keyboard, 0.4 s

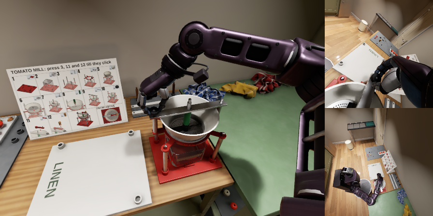R -23 273 306, 0 100 0, -99 0 -16, 18, tips 12 25 104, 20 56 105, 5 55 105, -8 35 48, -18 33 44. Base. Head -14 41. Camera 529, 0 66 75, 100 0 0

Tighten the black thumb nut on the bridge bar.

> e47 x16 thumb 3 9 -9 index -1 -6 -3 middle -1 -5 -3 ring 0 1 -1 little 0 0 -1
